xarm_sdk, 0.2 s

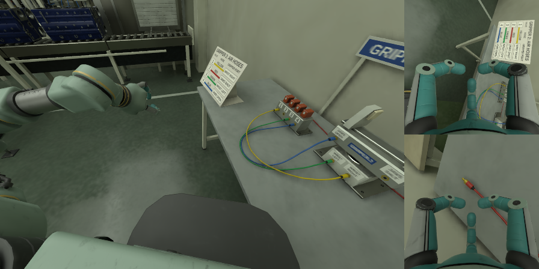R 159 -820 79, -53 -22 -82, 76 31 -57, 26, tips 0 -21 133, 18 10 133, -19 10 133. L 511 278 263, 77 0 -64, 64 0 77, 26, tips 0 21 133, 18 -11 132, -19 -10 132. Base. Camera 103 10 557, 68 11 -73, 15 -99 0
right.set_servo_cartesian([158.6, -819.7, 79.1, -145.0, 0.1, 112.6])
right.set_gripper_position(158)
right.move_thumb(0.0, -21.2, 132.6)
right.move_index(18.4, 10.4, 132.8)
right.move_middle(-18.5, 10.4, 132.9)
left.set_servo_cartesian([511.1, 278.4, 263.0, 130.1, -0.1, 89.8])
left.set_gripper_position(158)
left.move_thumb(0.0, 21.2, 132.7)
left.move_index(18.1, -10.8, 132.4)
left.move_middle(-18.7, -10.4, 132.2)
base.move(0.0, 0.0, 0.0)

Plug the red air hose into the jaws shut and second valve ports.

right.set_servo_cartesian([140.2, -826.6, 56.3, -145.0, 0.0, 111.6])
right.set_gripper_position(157)
right.move_thumb(0.0, -21.0, 132.6)
right.move_index(18.0, 10.4, 132.7)
right.move_middle(-18.2, 10.4, 132.8)
left.set_servo_cartesian([511.1, 278.3, 263.0, 130.1, -0.1, 89.8])
left.move_thumb(0.0, 21.1, 132.6)
left.move_index(18.2, -10.9, 132.3)
left.move_middle(-18.3, -10.4, 132.2)
